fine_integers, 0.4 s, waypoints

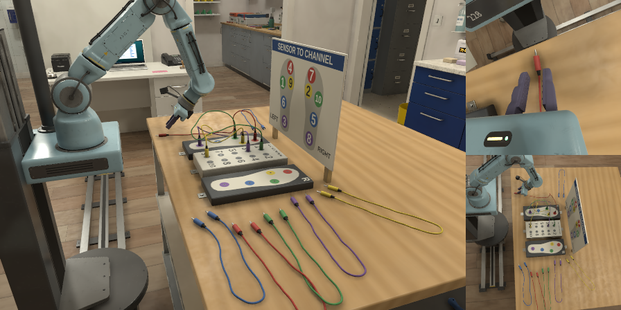R 369 65 48, -66 11 -75, 17 99 0, 23. Base. Camera 205 -1212 480, 28 87 -41, 95 -31 0
36877,6526,4825,-2019,-24073,-774,2268,0,0,0

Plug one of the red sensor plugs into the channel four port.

34829,6488,1097,-2039,-21236,-1107,2268,-1,-6,0
